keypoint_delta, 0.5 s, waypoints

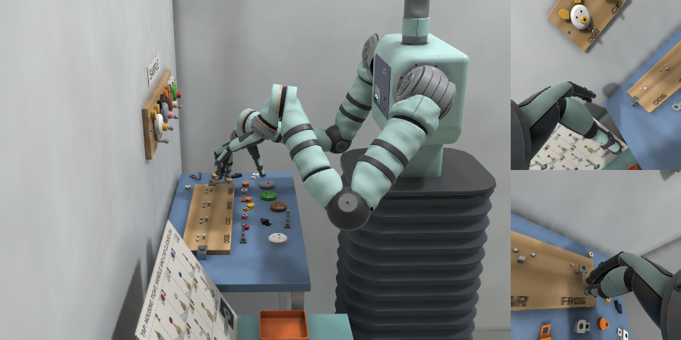R -102 720 1791, 0 100 -1, -83 0 55, 4, tips 11 30 106, 20 45 104, 5 49 104. L -38 546 1356, 0 100 0, 100 0 1, 81, tips 13 10 103, 18 -89 104, 3 -90 105. Base. Camera 1639, 0 37 93, 100 1 0

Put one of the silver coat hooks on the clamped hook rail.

R484506506519495490528500486t500506499i499498499m500497498 L500500500499500500499500500 B500500501
